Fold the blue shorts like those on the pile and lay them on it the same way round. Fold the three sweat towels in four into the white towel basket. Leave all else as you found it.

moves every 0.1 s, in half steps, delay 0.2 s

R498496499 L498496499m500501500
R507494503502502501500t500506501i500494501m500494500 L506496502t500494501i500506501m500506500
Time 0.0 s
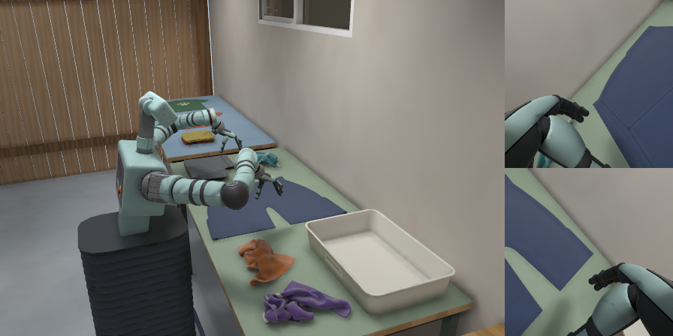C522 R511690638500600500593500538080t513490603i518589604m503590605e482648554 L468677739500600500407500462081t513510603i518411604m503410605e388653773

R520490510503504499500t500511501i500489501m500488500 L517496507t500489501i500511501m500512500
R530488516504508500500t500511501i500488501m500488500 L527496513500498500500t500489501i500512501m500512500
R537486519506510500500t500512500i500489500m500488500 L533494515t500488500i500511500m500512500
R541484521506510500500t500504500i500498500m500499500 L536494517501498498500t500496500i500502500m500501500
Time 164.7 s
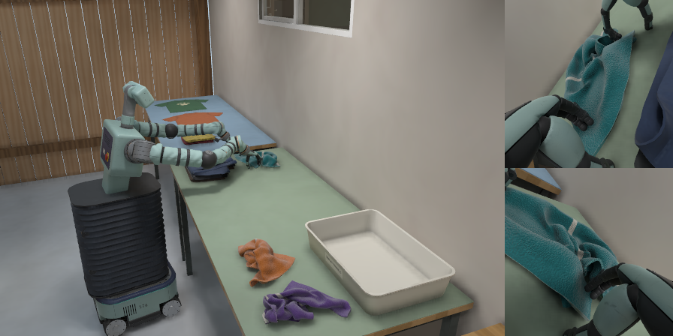C522 R494729816509599506584489553052t512506604i518572605m504570605e438687733 L466730862505600500400505504050t513492604i517431605m503429605e367690865

Rt500505500i500495500m500495500 Lt500495500i500505500m500505500
Rt500505500i500495500m500495500 Lt500495500m500505500
Rt500505500i500495500m500495500 Lt500495500i500504500m500504500
Rt500505500i500495500m500495500 Li500504500m500504500
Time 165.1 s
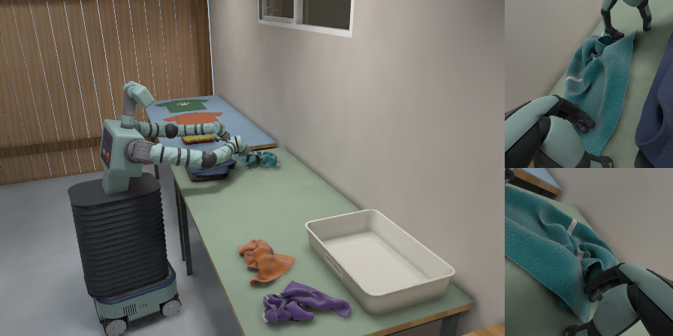C522 R494729816509599506584489553043t512510604i518568605m504564605e438687733 L466730862505600500400505504041t513489604i517437605m503434605e367690865

Rt500504500i500495500m500495500 Lt500495500i500504500m500504500
Rt500504500i500495500m500495500 L496500500i500504500m500504500
Rt500504500i500495500m500495500 Lt500495500i500505500m500504500
Rt500504500i500495500m500494500 Lt500496500m500504500
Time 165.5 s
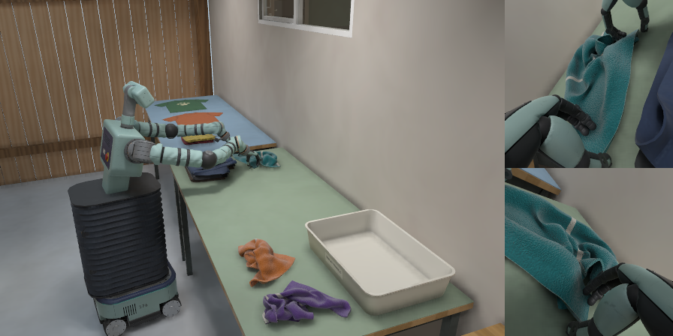C522 R494730816509599506584489553034t512515604i518565605m504558605e438687733 L466730862505600500400505504034t513485604i517440605m503438605e367690865

Rt500504500i500495500m500494500 L498502499t500496500i500505500m500504501
Rt500504500i500494500m500494500 Lt500496500i500505500m500504501
Rt500504500i500494500m500494499 Lt500495500i500505500m500504501
R498504499t500504500i500494500m500494499 Lt500495500i500506500m500505500
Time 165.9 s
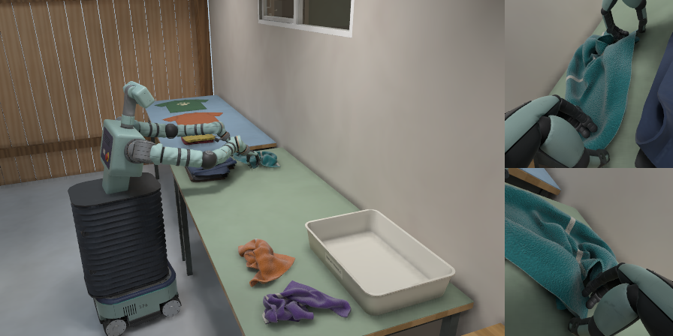C522 R495729816509599506584489553026t513519604i518562606m504553606e438687733 L466730862505600500400505504025t513481605i517444605m503442605e367690865

Rt500505500i500493499m500494499 Lt500495500i500506500m500505500
R496504498t500505500i500493499m500495500 Lt500496500i500507500m500505500
Rt500505500i500498499m500495500 Lt500495500i500507499m500505500
Rt500505500m500495500 Lt500495500i500508499m500505500
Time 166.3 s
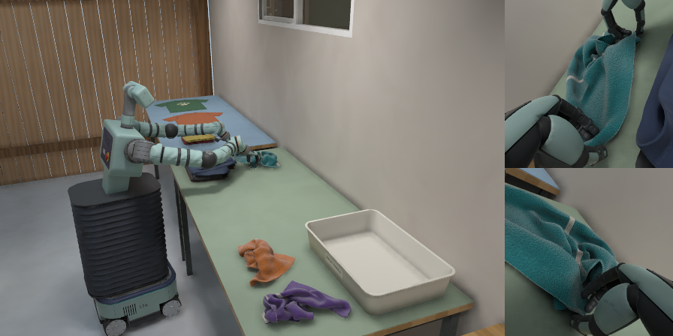C522 R495729816509599506584489553016t513523605i518558606m504546605e438687733 L466730862505600500400505504015t513476605i517449606m503447605e367690865

Rt500505500m500495500 Lt500495500i500508499m500505500
Rt500505500m500495500 Lt499495500m500505500
Rt500506499i500501500 Lt499493500m500505500
Rt500508499m500499499 L496502500t499496499i500502499m500506500
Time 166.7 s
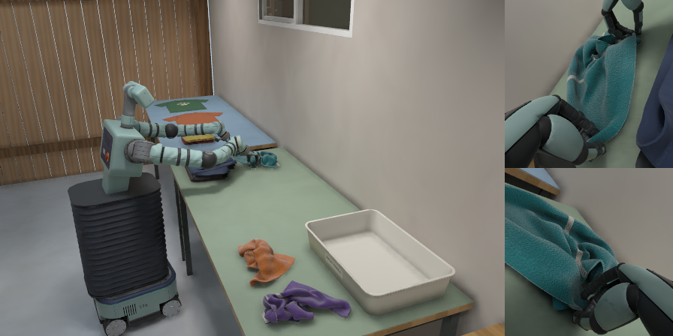C522 R494729816509599506584489553009t512527605i518557605m504542606e438687733 L466730862505600500400505504006t513472605i518455606m503452605e367690865

Rt501508498i500498500m500496498 Lt500489497i499508497m500503499
Rt502519493i499490498m500492496 Lt502477491i498516493m501508496
Rt504529486i499483494m501488493 Lt503466484i497522488m501510494
Rt504531484i499481493m502486492 L498504499t504464482i497523487m501511494
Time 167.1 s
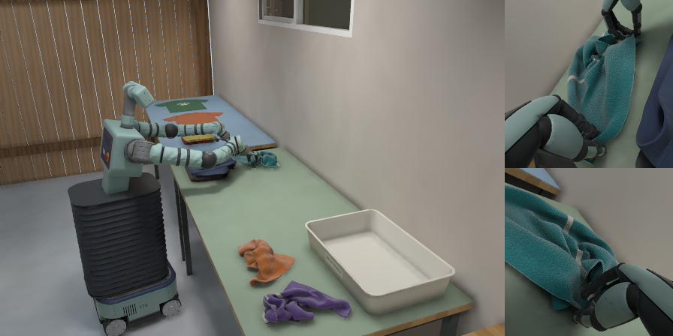C522 R494729816509599506584489553008t512529605i518557605m504542607e438687733 L466730862505600500400505504004t513473606i518457606m503455606e367690865

R499502497 L496504498
hold
hold
hold
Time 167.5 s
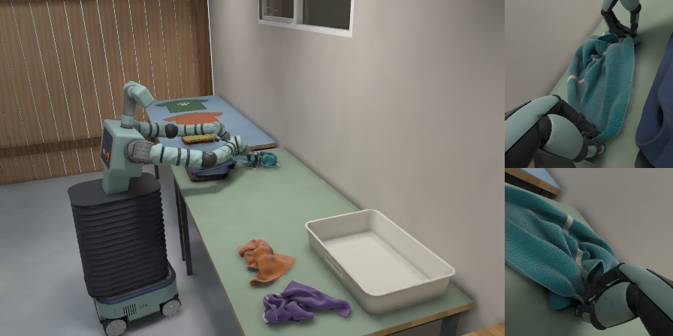C522 R494729816509599506584489553000t514535603i517549603m502541606e438687733 L466730862505600500400505504001t513470605i518458606m503456605e367690865

R499504497
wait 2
R499490497497500503500 L498488499504498500500
R501476498495498507500 L498474499510498497500
R501464498t503526486 L497462501508498497500
R497454497500498500500i500487495 L496454500503498497500
R495448496501498498500 L496448498501496498500
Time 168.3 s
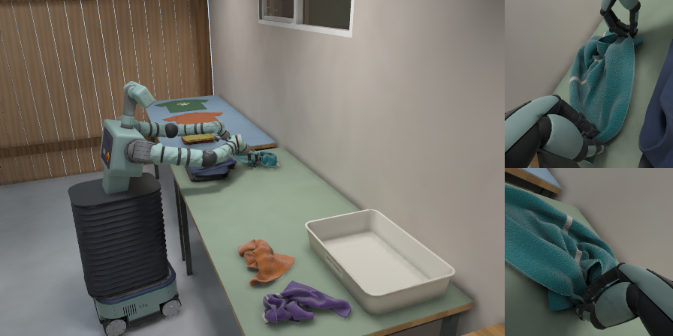C522 R495728816507600504584492554000t514536603i517549603m503539606e438686734 L466728862506600503400506503001t513470605i518457606m503457605e367689866

R497446497502496496500 L496446498501496498500
R499444497 L496444498501496498500
R497442497501496498500 L497440501501496498500
R497436497501494498500 L497436501499496497500
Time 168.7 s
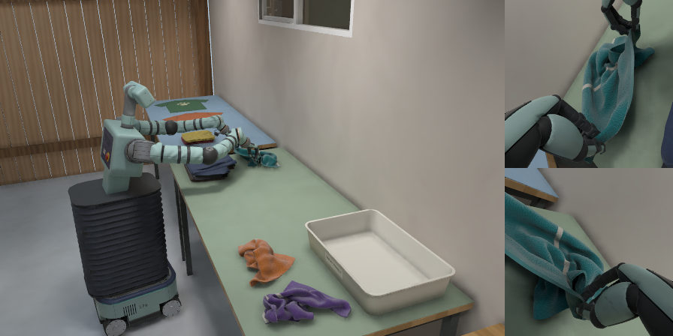C522 R495717815508600505583491555000t515537603i518550604m503538605e439681733 L466717863508600505400508501001t513470605i518457606m503456605e366685868

R497434497501494498500 L496434498499496497500
R495432496501494498500 L494432500500494496500
R493428495503494499500 L493428501500494496500
R491426494504492500500 L492428499497494497500
